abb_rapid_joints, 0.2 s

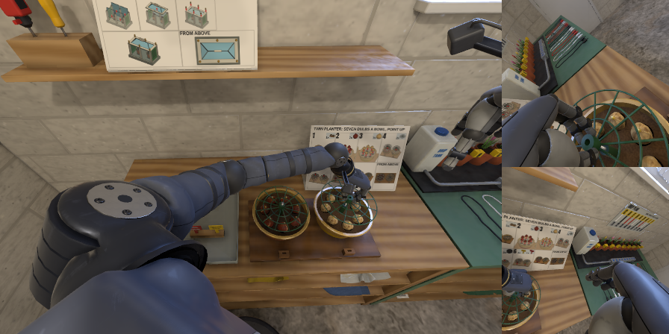R joints 98 20 -70 97 -116 102 -111, 553 -27 538, 0 0 -100, 100 0 0, 96, tips 15 -12 123, 21 106 124, 4 106 125, -13 107 122, -28 104 102. L joints 49 21 -52 71 57 -56 -17, 640 75 181, 3 -1 -100, -66 75 -2, 11, tips 15 -33 124, 24 -60 125, 5 -58 125, -10 -44 56, -22 -42 51. Torso joints 924. Base. Head 43 47. Camera 108 54 775, 49 46 -74, 68 -73 0
T_ROB_R: MoveAbsJ [98.0,20.3,-69.6,97.3,-116.2,101.7,-110.6], vmax, fine, tool0;
T_ROB_R: g_MoveTo 96.0;
T_ROB_R: Set_thumb [15.0,-12.0,123.1];
T_ROB_R: Set_index [21.1,105.6,124.2];
T_ROB_R: Set_middle [4.0,106.2,125.3];
T_ROB_R: Set_ring [-12.5,106.7,121.6];
T_ROB_R: Set_little [-28.1,104.4,102.2];
T_ROB_L: MoveAbsJ [49.0,21.2,-51.8,70.6,57.1,-56.3,-16.5], vmax, fine, tool0;
T_ROB_L: g_MoveTo 11.1;
T_ROB_L: Set_thumb [15.4,-32.9,124.0];
T_ROB_L: Set_index [24.3,-59.9,125.1];
T_ROB_L: Set_middle [5.0,-58.1,125.1];
T_ROB_L: Set_ring [-10.1,-43.5,55.8];
T_ROB_L: Set_little [-22.0,-42.0,51.0];
Set_torso [924.5];
Set_base [0.0,0.0,0.0];
Set_head [43.1,47.3];

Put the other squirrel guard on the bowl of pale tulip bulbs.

T_ROB_L: MoveAbsJ [48.7,20.9,-51.9,69.8,57.1,-55.7,-17.1], vmax, fine, tool0;
T_ROB_L: g_MoveTo 0.0;
T_ROB_L: Set_thumb [18.3,-57.6,114.2];
T_ROB_L: Set_index [21.8,-47.7,120.5];
T_ROB_L: Set_middle [5.2,-46.3,119.1];
T_ROB_L: Set_ring [-10.2,-43.7,55.5];
T_ROB_L: Set_little [-21.5,-41.6,51.0];
Set_base [0.0,0.2,0.0];
